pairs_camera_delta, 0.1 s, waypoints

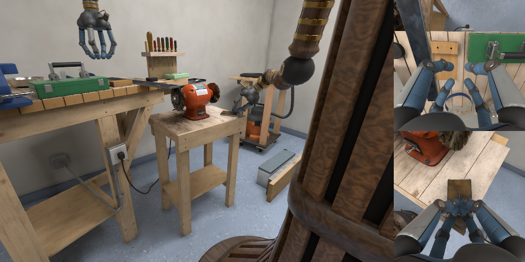R 252 -141 1195, -59 62 51, 77 24 59, 2, tips 0 -11 180, 11 0 181, 0 11 180, -11 0 180. L -452 -356 857, 1 92 38, 13 38 -92, 44, tips 0 31 179, 32 0 179, 0 -32 179, -31 0 179. Base. Camera 1123, -1 -92 -39

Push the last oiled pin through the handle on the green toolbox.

R: position x=+12 y=+2 z=-4 grip=-2 thumb thumb_x=+0 thumb_y=+6 thumb_z=-3 index index_x=-9 index_y=+0 index_z=-5 middle middle_x=+1 middle_y=-7 middle_z=-4 ring ring_x=+6 ring_y=-2 ring_z=-4 | L: position x=-1 y=+0 z=+0 grip=-1 thumb thumb_x=+0 thumb_y=+0 thumb_z=+0 index index_x=+0 index_y=+0 index_z=+0 middle middle_x=+0 middle_y=+0 middle_z=+0 ring ring_x=+0 ring_y=+0 ring_z=+0 | base forward=+0 left=+0 turn_left=+0.0
